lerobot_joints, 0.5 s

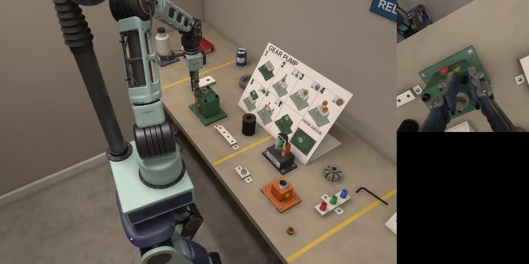R joints -82 28 -33 108 19 50 44, 290 384 981, 0 0 -100, 8 100 0, 19. Torso joints 382. Base. Camera -48 -648 1805, 22 67 -71, 93 -37 -6
{"j1.pos": -82.3, "j2.pos": 27.9, "j3.pos": -32.9, "j4.pos": 107.6, "j5.pos": 19.3, "j6.pos": 49.9, "j7.pos": 44.3, "grip.pos": 14, "t1.pos": 381.8, "forward.pos": 0.0, "left.pos": 0.0, "turn_left.pos": 0.0}

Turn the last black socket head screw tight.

{"j1.pos": -77.2, "j2.pos": 26.5, "j3.pos": -26.7, "j4.pos": 107.8, "j5.pos": 15.6, "j6.pos": 49.2, "j7.pos": 22.8, "grip.pos": 0, "t1.pos": 381.9, "forward.pos": -0.2, "left.pos": 0.1, "turn_left.pos": 0.0}
